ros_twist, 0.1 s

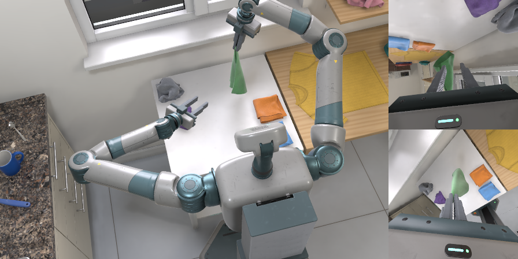R 647 -83 1181, 8 16 -98, -76 -63 -16, 4. L 560 108 979, 59 -71 -38, 77 64 0, 45. Base. Camera -530 254 2536, 52 -5 -85, -22 -97 -8

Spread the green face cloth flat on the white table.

right_twist: {linear: {x: 0.000, y: 0.000, z: 0.000}, angular: {x: 0.00, y: 0.00, z: 0.00}}
right_gripper: {position: 0.005}
left_twist: {linear: {x: 0.000, y: 0.000, z: 0.000}, angular: {x: 0.00, y: 0.00, z: 0.00}}
left_gripper: {position: 0.045}
cmd_vel: {linear: {x: 0.000, y: 0.000}, angular: {z: 0.00}}
